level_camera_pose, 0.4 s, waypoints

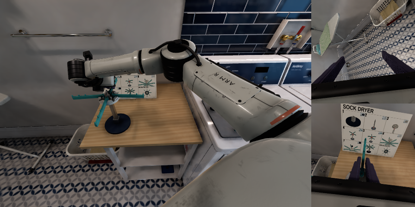R -244 337 515, -3 68 73, 100 0 4, 16. L -621 274 -97, -52 71 47, 75 65 -14, 128. Base. Camera 483, 0 67 74, 100 0 0
R439584379497568573600500504016 L345568226448571547575565486128 B500500500

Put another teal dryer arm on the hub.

R440577379
